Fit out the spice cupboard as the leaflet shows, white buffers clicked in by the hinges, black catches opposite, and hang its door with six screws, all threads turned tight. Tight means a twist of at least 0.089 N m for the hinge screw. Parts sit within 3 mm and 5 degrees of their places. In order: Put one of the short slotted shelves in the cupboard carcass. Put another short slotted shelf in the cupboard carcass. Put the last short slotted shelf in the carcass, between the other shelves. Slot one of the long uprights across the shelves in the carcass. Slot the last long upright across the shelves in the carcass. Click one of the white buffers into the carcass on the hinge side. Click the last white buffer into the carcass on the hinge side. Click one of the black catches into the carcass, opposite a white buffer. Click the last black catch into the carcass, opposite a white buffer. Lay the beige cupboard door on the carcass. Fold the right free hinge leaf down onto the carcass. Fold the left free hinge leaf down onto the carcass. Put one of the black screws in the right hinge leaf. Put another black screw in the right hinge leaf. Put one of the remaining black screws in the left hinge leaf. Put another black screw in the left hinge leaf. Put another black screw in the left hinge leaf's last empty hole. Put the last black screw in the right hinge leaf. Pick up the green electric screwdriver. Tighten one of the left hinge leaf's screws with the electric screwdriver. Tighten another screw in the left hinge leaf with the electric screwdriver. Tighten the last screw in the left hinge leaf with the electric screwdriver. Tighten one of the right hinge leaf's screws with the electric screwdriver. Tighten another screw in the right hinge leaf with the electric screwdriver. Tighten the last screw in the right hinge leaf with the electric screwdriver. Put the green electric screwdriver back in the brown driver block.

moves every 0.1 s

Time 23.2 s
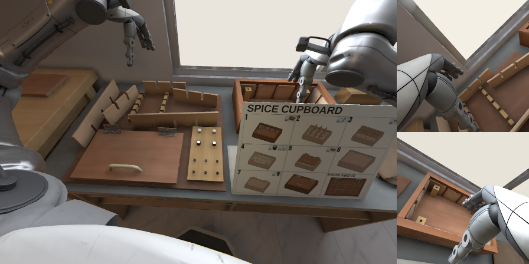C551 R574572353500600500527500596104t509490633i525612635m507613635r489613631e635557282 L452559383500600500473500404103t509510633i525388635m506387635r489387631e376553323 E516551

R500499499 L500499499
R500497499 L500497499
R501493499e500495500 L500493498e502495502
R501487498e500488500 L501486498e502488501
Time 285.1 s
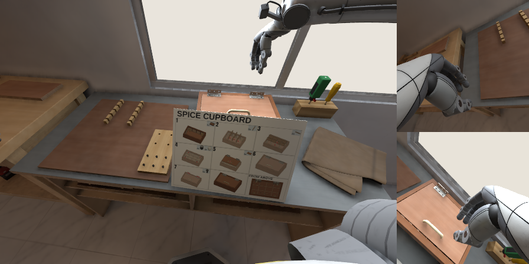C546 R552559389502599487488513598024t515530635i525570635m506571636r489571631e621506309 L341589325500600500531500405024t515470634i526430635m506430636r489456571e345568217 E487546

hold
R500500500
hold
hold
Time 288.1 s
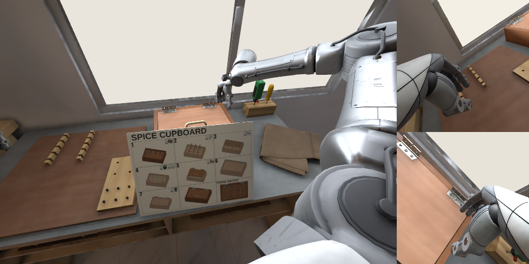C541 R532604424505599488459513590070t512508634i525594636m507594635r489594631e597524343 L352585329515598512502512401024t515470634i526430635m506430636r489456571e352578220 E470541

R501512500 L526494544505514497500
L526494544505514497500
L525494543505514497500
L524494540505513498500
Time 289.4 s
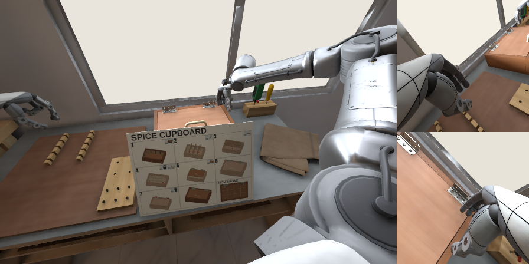C541 R532607425505599488459513591070t512508634i525594636m507594635r489594631e597525344 L369581358525596515472522407024t515470634i526430635m506430636r489456571e361575249 E470541

L498500498
hold
hold
R499499499
hold
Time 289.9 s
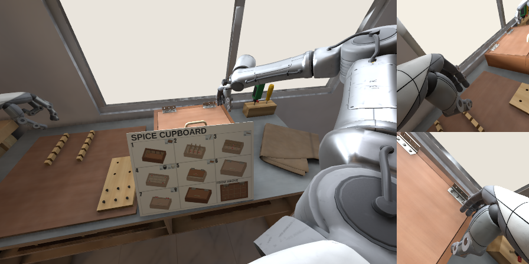C541 R532607425505599488459513591070t512508634i525594636m507594635r489594631e597525344 L368581358525596515472522407024t515470634i526430635m506430636r489456571e361575249 E470541

R499502501
R498509506
R496515512
R496516515501500501500
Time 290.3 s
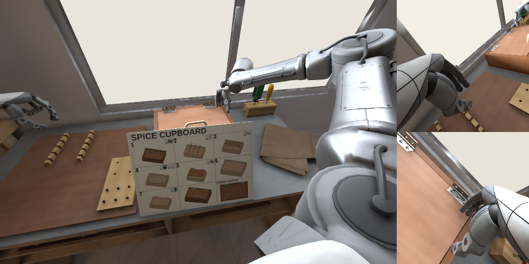C541 R531612429505599488459513590070t512508634i525594636m507594635r489594631e594527346 L368581358525596515472522407024t515470634i526430635m506430636r489456571e361575249 E470541

R496510517
R495504520
R494499523
R494498524
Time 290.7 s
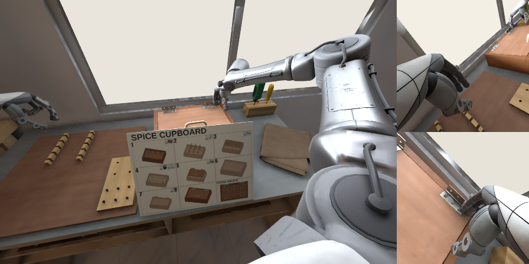C541 R529614438504599489459512591070t512508634i525594636m507593635r489594631e588531351 L368581358525596515472522407024t515470634i526430635m506430636r489456571e361575249 E470541

R495500521
R496505515e478506511
R498507512e481507509
R497502513
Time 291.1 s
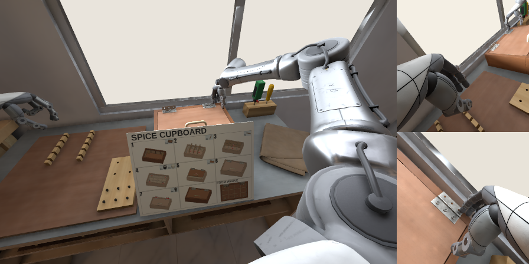C541 R527615445504599489459511591068t512508634i525590636m507593635r489594631e580533355 L368581358525596515472522407024t515470634i526430635m506430636r489456571e361575249 E470541

R497503513
R498506509i500504499
R500507502500500499500i500501499
R502502494
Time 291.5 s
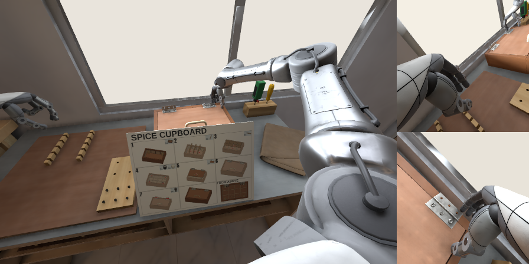C541 R527618448505599489459512590070t512508633i525594635m507593635r489594631e576536356 L368581358525596515472522407024t515470634i526430635m506430636r489456571e361575249 E470541

R502499490
R501497492 L500498497
R499498497i500498501
R498496505i500497501
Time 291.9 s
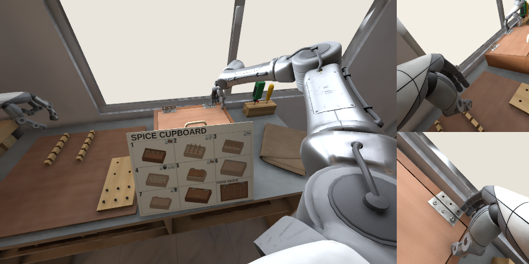C541 R527617446505599489459512591071t512508633i525596635m507594635r489594631e578535356 L368581358525596515472522407024t515470634i526430635m506430636r489456571e361575249 E470541

R497491508i500496501
R498481504i500498500
R498475496i500500499
R492474490i500501500
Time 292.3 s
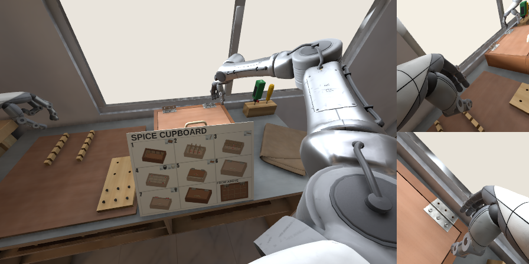C541 R526610448505599489459512591069t512508633i525593635m507594635r489594631e577533356 L368581358525596515472522407024t515470634i526430635m506430636r489456571e361575249 E470541

R483481485i500501500
R471489481e492490501
R462497477e488493503
R455499473e484493504
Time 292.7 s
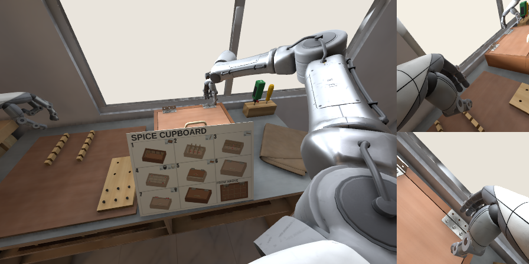C541 R513607440505599489459512591070t512508633i525593635m507594635r489594631e576529355 L368581358525596515472522407024t515470634i526430635m506430636r489456571e361575249 E470541

R452499470
R451499469
R451499470
R451499470e474499507
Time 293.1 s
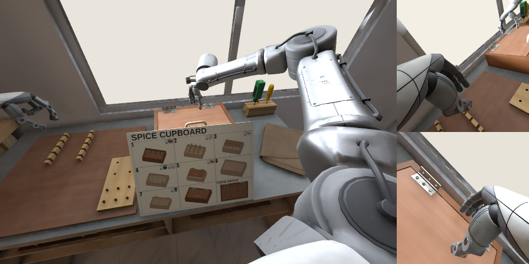C541 R493607428505599489459512591070t512508633i525593635m507594635r489594631e570527357 L368581358525596515472522407024t515470634i526430635m506430636r489456571e361575249 E470541

R451499470e471499507
R450499470e469499506
R452499470e468501506
R455499472e468501505
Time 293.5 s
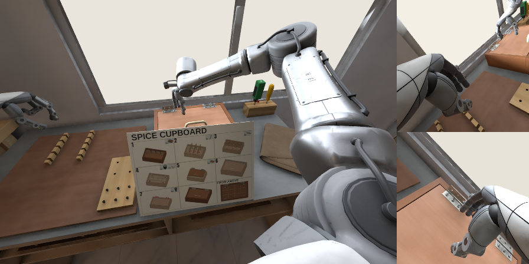C541 R473607416505599489459512591070t512508633i525593635m507594635r489594631e560526359 L368581358525596515472522407024t515470634i526430635m506430636r489456571e361575249 E470541

R459502477e467504505
R466508486e469509505
R475513497e473512504
R486515507
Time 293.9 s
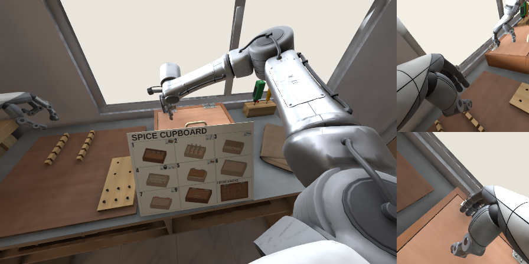C541 R460611412505599489459512591070t512508633i525593635m507594635r489594631e548528361 L368581358525596515472522407024t515470634i526430635m506430636r489456571e361575249 E470541

R493512516
R496506523
R496501525
R495499525
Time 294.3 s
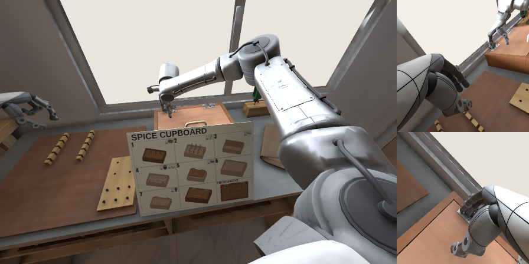C541 R458613422505599488459513590070t512508633i525593635m507594635r489594631e542532361 L368581358525596515472522407024t515470634i526430635m506430636r489456571e361575249 E470541

R496501522
R497505516
R499505510
R500497503
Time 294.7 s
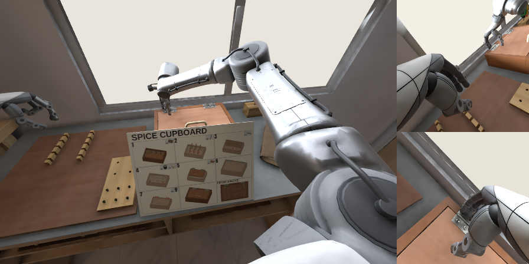C541 R456615428505599489459512590069t512508633i525592635m507593635r489594631e537536362 L368581358525596515472522407024t515470634i526430635m506430636r489456571e361575249 E470541

R502490499
R502485497e498493499
R502483496e498492499
R501483495e497492499
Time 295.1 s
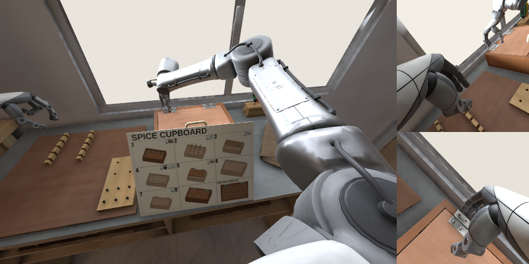C541 R457609427505599489459512591069t512508633i525593635m507593635r489594631e538533361 L368581358525596515472522407024t515470634i526430635m506430636r489456571e361575249 E470541

R501486495e498495499
Re497498499
R502497499
hold
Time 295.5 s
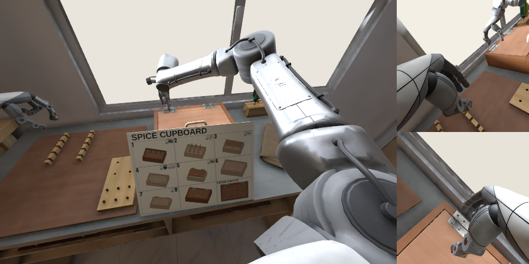C541 R457607427505599489459512591069t512508633i525593635m507593635r489594631e538530361 L368581358525596515472522407024t515470634i526430635m506430636r489456571e361575249 E470541

hold
hold
hold
R502499498
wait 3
Ri500501500
Rt499497501i498505501m499491498r500496499
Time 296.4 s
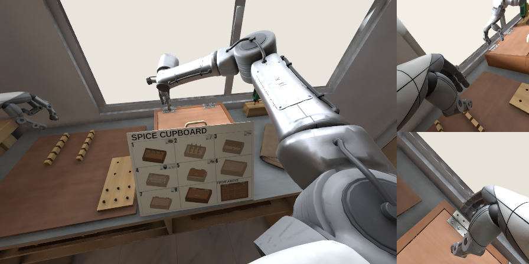C541 R457607427505599489459512591070t512508633i525593635m507593635r489594631e539530361 L368581358525596515472522407024t515470634i526430635m506430636r489456571e361575249 E470541

Rt498491501i495511501m499471485r499478492
Rt498486500i493515499m499460465r499455471
Rt498486499i494513498m501466453r500457452
Ri498507498m501483466r501475451
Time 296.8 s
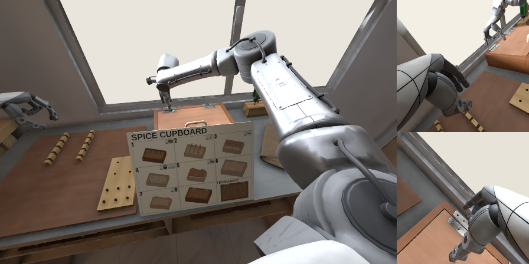C541 R457607427505599489459512591071t509494634i518609635m505552601r488550602e539530361 L368581358525596515472522407024t515470634i526430635m506430636r489456571e361575249 E470541

Ri498503499m501495485r501493470
Rm500498493r501499489
Rm500500495r500500496
hold
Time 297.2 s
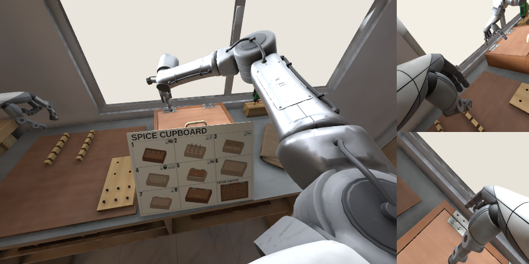C541 R457607427505599489459512591073t509490633i516613634m506547582r489543573e539530361 L368581358525596515472522407024t515470634i526430635m506430636r489456571e361575249 E470541

Rr500500499
hold
hold
R498490491t501505500i500493501
R494482481501501499500t501508500i500489501
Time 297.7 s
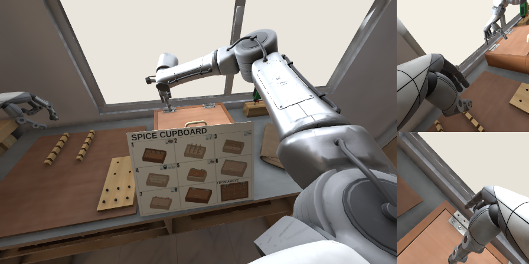C541 R456604424505599489459512591068t509493634i516608635m506547581r489543571e539529360 L368581358525596515472522407024t515470634i526430635m506430636r489456571e361575249 E470541

R488481465502502498500t502510501i500488501
R484487453502502497500t502510500i500489500
R481493446503502496500t502511499i500490497e487486496
R480497445503503496500t502511495i500489493e483487495
